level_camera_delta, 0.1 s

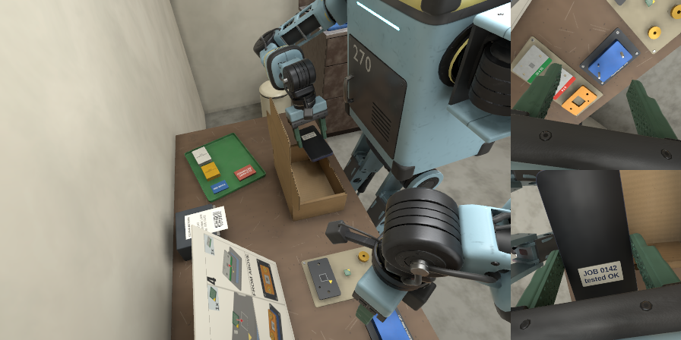R 112 579 641, 17 97 -17, -96 13 -26, 69. L 145 480 140, 1 100 -1, 74 0 67, 70. Base. Camera 1505, -8 74 67, 99 11 0

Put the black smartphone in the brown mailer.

R489510451500507511490 L500500500 B500500500
